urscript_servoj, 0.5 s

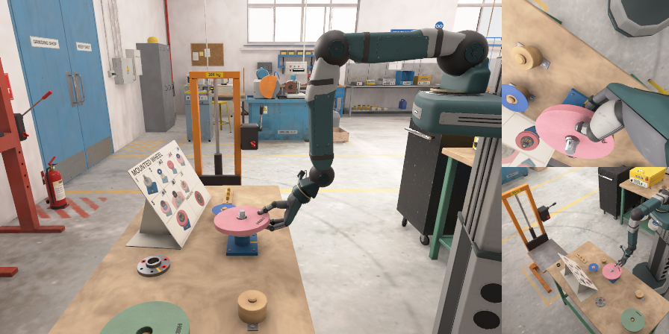R joints -21 82 103 -48 -171, 562 166 101, 95 25 -19, -21 6 -98, 10, tips 14 36 123, 22 59 126, 1 61 127. Torso joints 937. Base. Camera 242 1039 572, 36 -88 -31, -93 -38 0
servoj([-0.3581, 1.4305, 1.7989, -0.8292, -2.9804])
rq_move(230)
set_thumb([0.014, 0.036, 0.123])
set_index([0.022, 0.059, 0.126])
set_middle([0.001, 0.061, 0.127])
set_torso([0.937])
set_base([0.000, 0.000, 0.0000])

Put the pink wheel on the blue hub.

servoj([-0.3609, 1.4887, 1.7395, -0.8241, -2.9758])
rq_move(255)
set_thumb([0.023, 0.068, 0.107])
set_index([0.019, 0.034, 0.114])
set_middle([0.004, 0.044, 0.119])
set_base([0.000, 0.000, -0.0001])
